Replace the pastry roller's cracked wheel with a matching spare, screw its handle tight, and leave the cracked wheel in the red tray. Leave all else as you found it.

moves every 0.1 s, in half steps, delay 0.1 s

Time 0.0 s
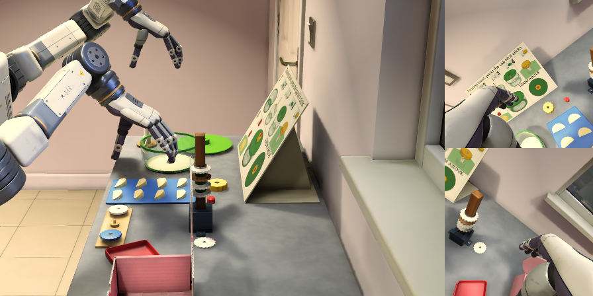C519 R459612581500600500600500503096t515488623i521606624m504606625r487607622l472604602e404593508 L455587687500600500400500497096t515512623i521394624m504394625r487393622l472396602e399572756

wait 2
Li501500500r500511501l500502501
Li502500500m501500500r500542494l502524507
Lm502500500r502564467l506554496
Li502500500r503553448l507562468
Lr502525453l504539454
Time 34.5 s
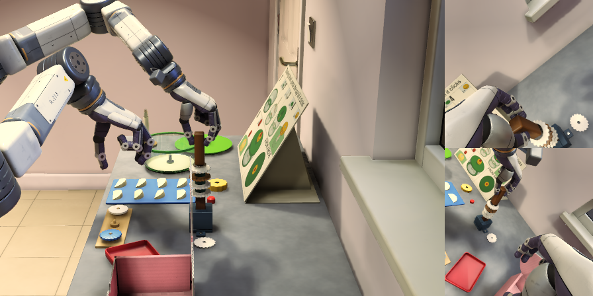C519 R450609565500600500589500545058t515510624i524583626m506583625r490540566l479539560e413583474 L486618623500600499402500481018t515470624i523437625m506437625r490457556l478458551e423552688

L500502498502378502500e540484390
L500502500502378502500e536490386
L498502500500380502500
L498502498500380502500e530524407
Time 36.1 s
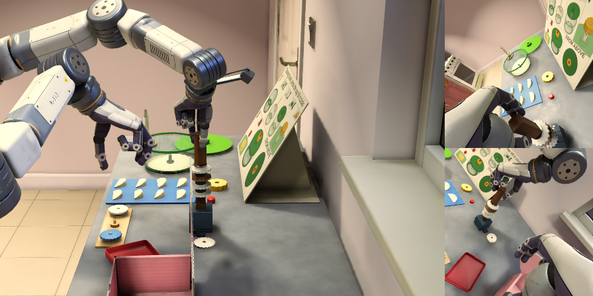C519 R450609565500600500589500545058t515510624i524583626m506583625r490540566l479539560e413583474 L487618622500600500512500401037t515479625i523427626m506427626r490458558l478460553e432551655

L500498500500620500500r500500504l500500502e471458581
L500500502500618500500i500501500r500499503l500500502
L498500500500618500500r500500502e464476594
L498500500500618500500r500500502
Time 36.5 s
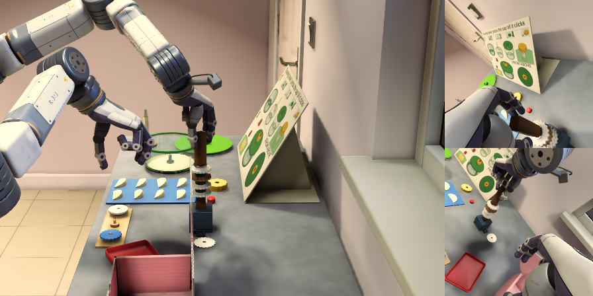C519 R450609565500600500589500545058t515510624i524583626m506583625r490540566l479539560e413583474 L487618623500600500438500422038t515480625i524427626m506427626r490459563l478460557e426544672

L500498500500618500500r500500502l501500502e461506604
L500500502500618500500
L500500502498614500500e463530596
L500500502498608500500l500501501
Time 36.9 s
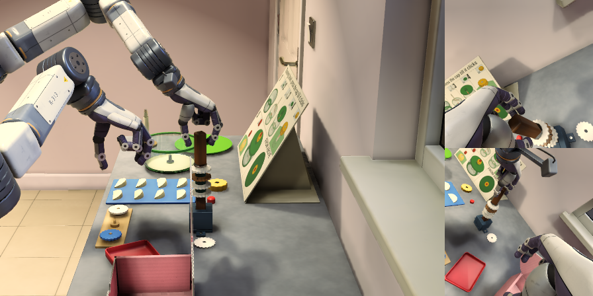C519 R450609565500600500589500545058t515510624i524583626m506583625r490540566l479539560e413583474 L486618622500600501401500488038t515480625i524427626m506427626r490459566l479460559e419547691

L500502500498602500500
L502502500500594500500
L504500502500588500500
L504500502498586500500
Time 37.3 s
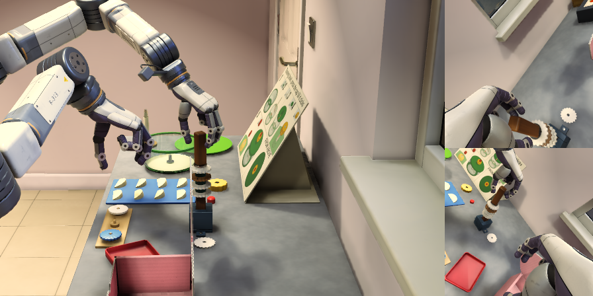C519 R450609565500600500589500545058t515510624i524583626m506583625r490540566l479539560e413583474 L486618622500600501414500552038t515480625i524427626m506427626r490459566l478461560e416556701

L502502502498586500500
L500502502500588500500
L500500500500594500500
L500500498500604500500
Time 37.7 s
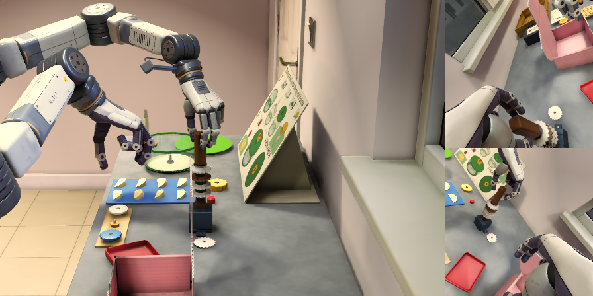C519 R450609565500600500589500545058t515510624i524583626m506583625r490540566l479539560e413583474 L486618623500600500455500589038t515480625i524427626m506427626r490459566l478461560e420568701

L500502498500612500500e552540433
L500502498500618500500
L502500500500618500500
L500500500500620500500e557506374
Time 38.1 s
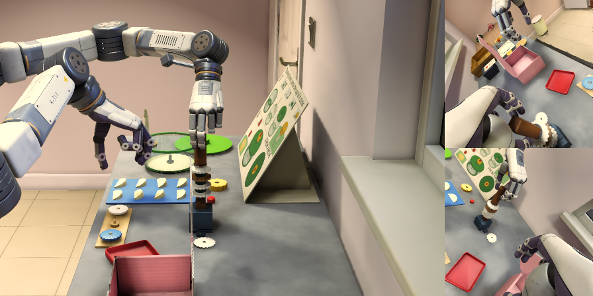C519 R450609565500600500589500545058t515510624i524583626m506583625r490540566l479539560e414583474 L486618623500600500526500597038t515480625i524427626m506427626r490459566l478461560e430575686

L500500500502610500500t500498500i500501500m500502500
L500498498502592500500t501491498i500504499m500505498r500500499l501499499
L500500500502562500500t500497500i500501500m500502500r500501500
L500500502504532498500t501491498i500505499m500505498r500500499
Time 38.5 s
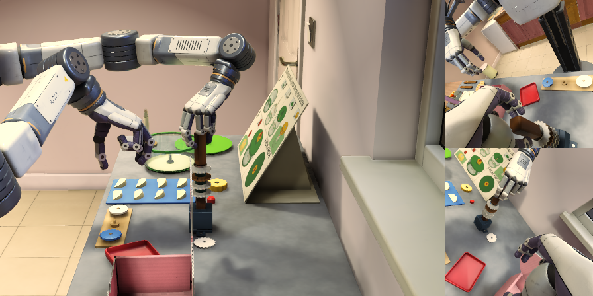C519 R450609565500600500589500545058t515510624i524583626m506583625r490540566l479539560e413583474 L486618622499600499580501559030t515475624i524429625m506430625r490459565l479461559e437575666

L500500502504510498500t501486497i499507499m500507498r500500497l500500497
L500500502t502480495i499511498m500510497
Lt501486496i499507498m500507498r500500497
Lt501486495i499506498m500508497r500500497l501499498
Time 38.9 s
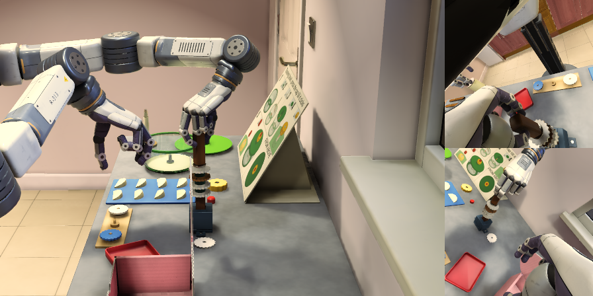C519 R450609565500600500589500545058t515510624i524583626m506583625r490540566l479539560e413583474 L486618622500600500585500552019t516468623i523434625m506434624r490460563l479460557e437575664

Lt501485495i499508498m499510497l501499498
Lr500500497l501499498
Lr500500497l500500498
Lt501484495m500509497l500500498
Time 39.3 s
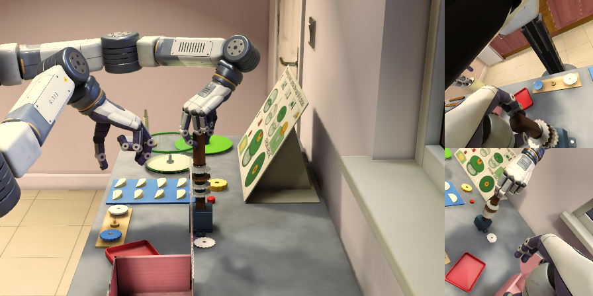C519 R450609565500600500589500545058t515510624i524583626m506583625r490540566l479539560e413583474 L486618622500600500585500553018t516468623i523435624m506435624r490460560l479459554e437575664

hold
L500500500500498500500r500499498l500499498
L500500500500480500500
L500500500500456500500e491498551
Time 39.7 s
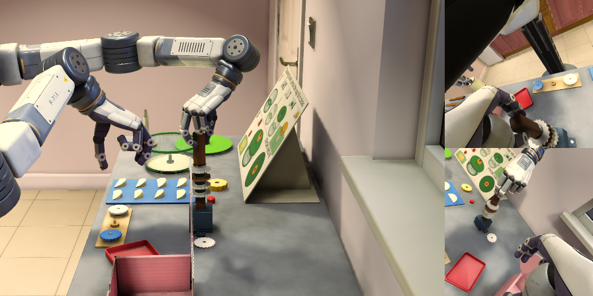C519 R450609565500600500589500545058t515510624i524583626m506583625r490540566l479539560e413583474 L486618622500600500583500556018t516468623i523435624m506435624r491459557l479459552e437575666

L500500502500424500500r499499499l500499499
L500500502500398500500
L500500502498382500500e452496627
L500500502498380500500r500498499
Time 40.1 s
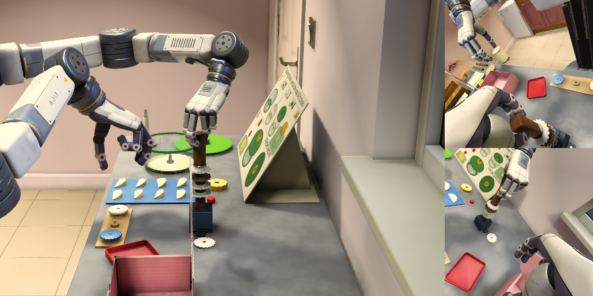C519 R450609565500600500589500545058t515510624i524583626m506583625r490540566l479539560e413583474 L487618622500600501538499593018t515468623i523435624m506435624r490458556l478458551e431575685

L498500500498380498500e439472604
L498500498500382498500
L498500498498390498500e449436555
L500500500498400498500
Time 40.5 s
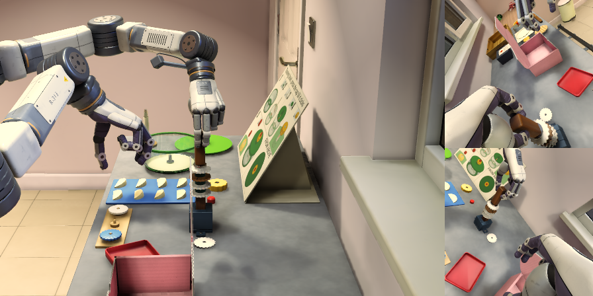C519 R450609565500600500589500545058t515510624i524583626m506583625r490540566l479539560e413583474 L486618623500600501463499593018t515469623i523435624m506435624r490457555l478458551e420568701

L500500500498408498500
L500500498500412500500e481424490
L500500498500414500500
L500502498500414500500e503452470
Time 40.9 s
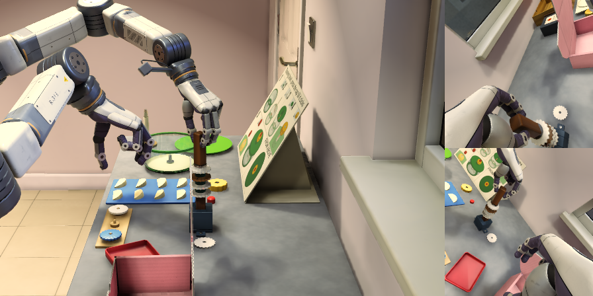C519 R450609565500600500589500545058t515510624i524583626m506583625r490540566l479539560e413583474 L486618623500600500418500557018t515468623i523435624m506435624r490457555l478458551e416553700

L500502498500406500500e520496472
L502500500500398500500e533510461
L502500500500388500500
L502500500500384500500
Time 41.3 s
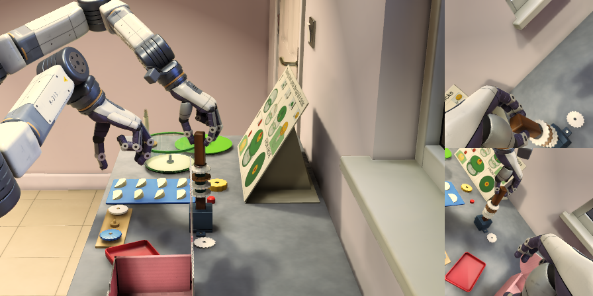C519 R450609565500600500589500545058t515510624i524583626m506583625r490540566l479539560e413583474 L486618623500600500400500497018t515468623i523435624m506435624r490457555l478458551e420552693

L500500498500378502500e545478397
L500500498500376502500
L500500498502376502500e537488384
L500502498502376502500
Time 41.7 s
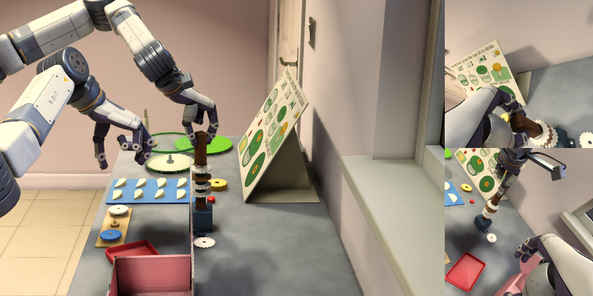C519 R450609565500600500589500545058t515510624i524583626m506583625r490540566l479539560e413583474 L487618623500600499432500427018t515469623i523436624m506435624r490457555l478458551e428549674

L500500498502376502500e530514393
L498500498500376502500
L498500498500378502500
L498500500500382502500e519544428
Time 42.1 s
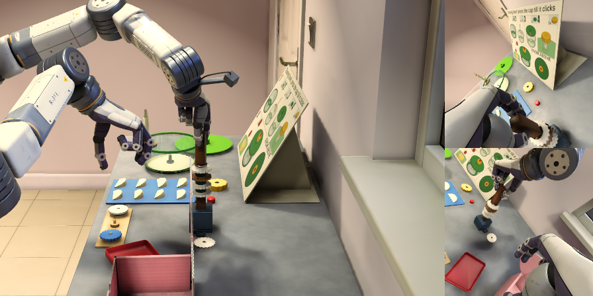C519 R450609565500600500589500545058t515510624i524583626m506583625r490540566l479539560e413583474 L487618622501600500506500400018t515469623i523435624m506435624r490457555l478458551e433554657

L498500500500400502500e512530437
L500500500500422500500t502487496i500505499m500508497e503510447
L500500500500458500500t501495499i500502500m500503499
L500500500500486500500t500501500i500499500m500499500
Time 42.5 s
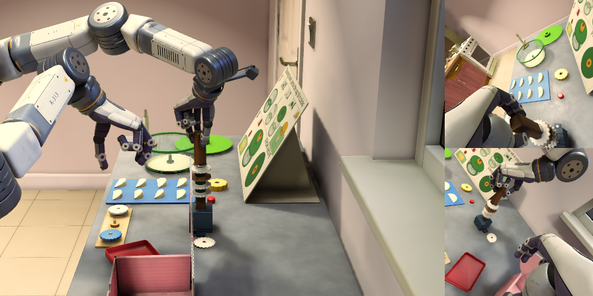C519 R450609565500600500589500545058t515510624i524583626m506583625r490540566l479539560e413583474 L486618622500600500556500417019t516469623i523435625m506435624r490457555l478458551e435557647

L500502500500520500500t499503500i500497500m500497500
L500502500500546500500t500504500i500495500m500495500e491472515
L500500500500576500500t500508500i500492500m500493500r500501502l500501501
L500498500500600500500t500507501i500495501m500495501r500502506l501502505
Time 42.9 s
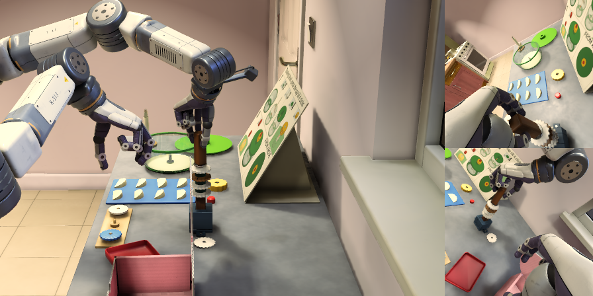C519 R450609565500600500589500545058t515510624i524583626m506583625r490540566l479539560e413583474 L487618623500600500534500406029t515474624i523430625m506430625r490457556l478458551e433553649

L498498500500616500500r500502504l500502504e474444565
L498498502500620500500r500502506l501502506
L498500502500622500500t500501500r500501505e475476597
L500500500498620500500l501501504
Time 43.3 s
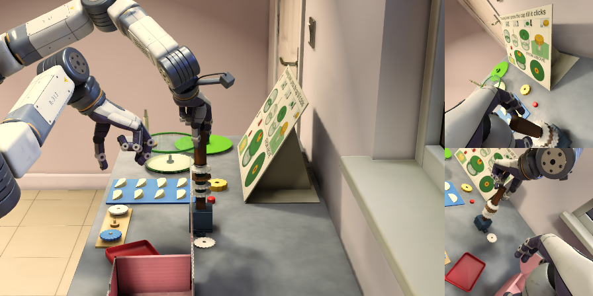C519 R450609565500600500589500545058t515510624i524583626m506583625r490540566l479539560e413583474 L486618623500600501458501409037t515479624i523427626m506427625r490460563l479461557e429545663

L500500500498620500500l500500502
L500500500500620500500r500500502e464502606
L498500500500620500500l500500501
L500500500500620500500e461522600
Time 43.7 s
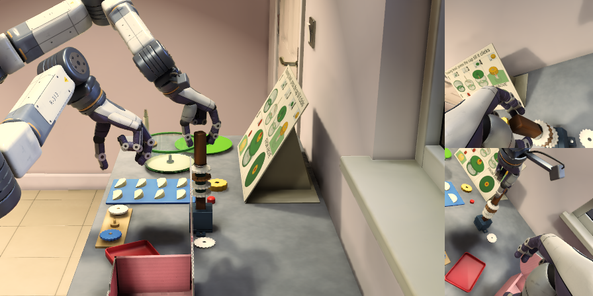C519 R450609565500600500589500545058t515510624i524583626m506583625r490540566l479539560e413583474 L486618622500600500406500466037t515479624i523427626m506427625r490460566l479461559e423546684

L500500500498612500500
L502502502498606500500
L500502502498598500500
L502502502500592500500e488544541
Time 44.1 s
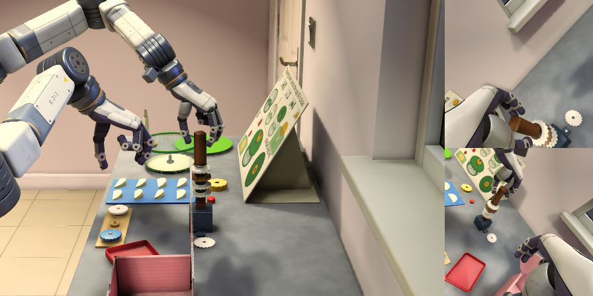C519 R450609565500600500589500545058t515510624i524583626m506583625r490540566l479539560e413583474 L486618622500600500407500536037t515479624i523427626m506427625r490460566l479461560e417553699

L502500500500588500500
L502500500500586500500
L502502500498588500500
L502502502500592500500
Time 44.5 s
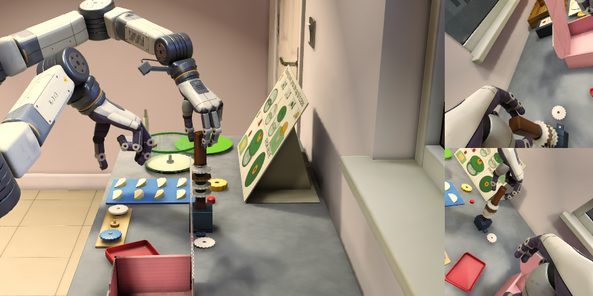C519 R450609565500600500589500545058t515510624i524583626m506583625r490540566l479539560e413583474 L486618622500600500441500581037t515479624i523427626m506427625r490460566l479461560e418563702

L500502502500600500500
L500500500500608500500
L500500498500616500500e555538423
L500500498500620500500
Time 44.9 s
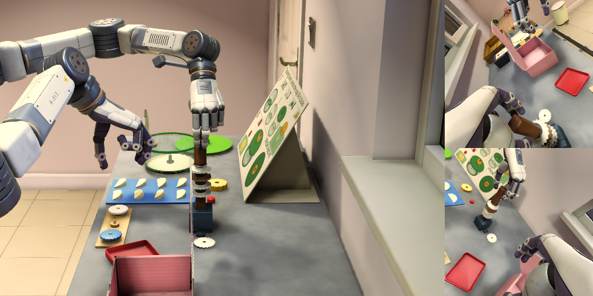C519 R450609565500600500589500545058t515510624i524583626m506583625r490540566l479539560e413583474 L486618623500600500506500600037t515479624i523427626m506427625r490460566l479461560e426574694

L500500498500622500500
L500502498502620500500t500496500i500505500m500505500e550498369
L500500498502602500500t500495500
L500498500502578500500
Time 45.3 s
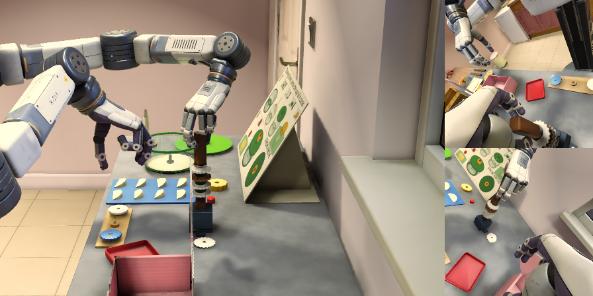C519 R450609565500600500589500545058t515510624i524583626m506583625r490540566l479539560e414583474 L486618622500600499573501569031t515476624i523431626m506431625r490460566l479461560e435575672

L500498502502546500500i500503499m500502499
Lt500492498i500505498m500504498r500500498l500500498
Lt500499500i500502500m500502500r499500500l501500500
Lt500494499i500503500m500503500r500500498l500500499
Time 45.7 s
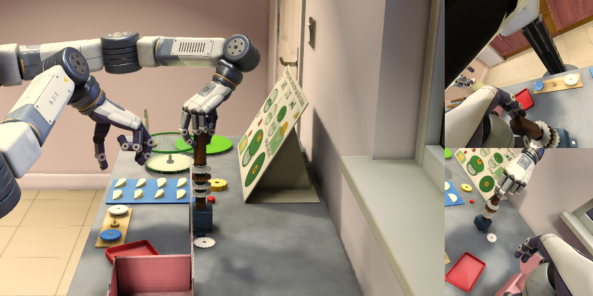C519 R450609565500600500589500545058t515510624i524583626m506583625r490540566l479539560e413583474 L486618622500600499585501552022t515471623i523435625m506434624r490460565l479461559e437575664

L500500500502500500500t501489497i499506499m500505499r500500497l501499498
Lt502481494i499511497m499509497l501500497
Lr500500497l501499497
Lt502483495i499511497m499509497r500500497l500500498
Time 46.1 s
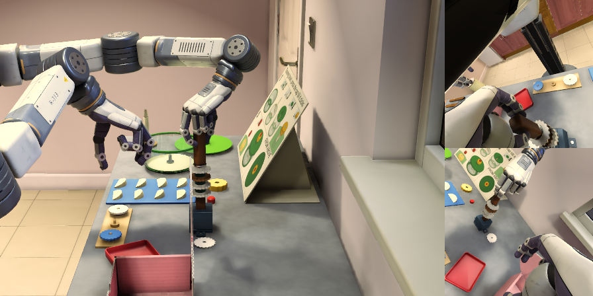C519 R450609565500600500589500545058t515510624i524583626m506583625r490540566l479539560e413583474 L486618622500600500585500552018t515470623i524436625m506436624r490460562l479461556e437575664

Ll500500498
Lt502482494r500500497l500500498
Lm500508497l500499498
L500500500500490500500
L500500500500470500500r500499498l500499498
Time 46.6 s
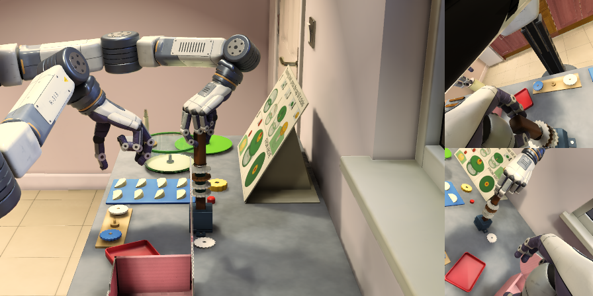C519 R450609565500600500589500545058t515510624i524583626m506583625r490540566l479539560e413583474 L486618622500600500585500553018t515470623i524437625m506437625r490460559l479460553e437575664

L500500500500440500500
L500500502500410498500e470502609
L500500502500388498500r500499499l500499499
L500500502500380500500e443484626
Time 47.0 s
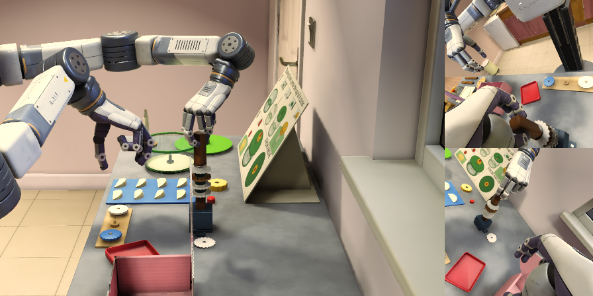C519 R450609565500600500589500545058t515510624i524583626m506583625r490540566l479539560e413583474 L487618622500600501556499583018t515470623i524437625m506437625r490459557l478459552e432575682

L498500500498380500500
L500500500498382498500r499499499
L500500498498386498500e444452571
L500500500498394498500
